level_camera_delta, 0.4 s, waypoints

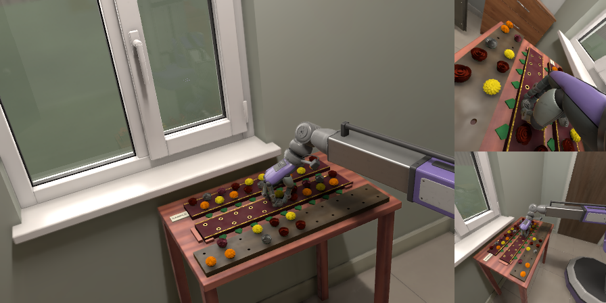R 68 772 1132, 0 100 0, -99 0 -17, 19, tips 15 29 121, 24 63 123, 5 63 122, -8 29 64, -17 31 57. Camera 804, -5 46 89, 99 12 0

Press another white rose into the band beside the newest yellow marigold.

R499500500500500500488t500500500i500501500m500501500r500500499l500500501
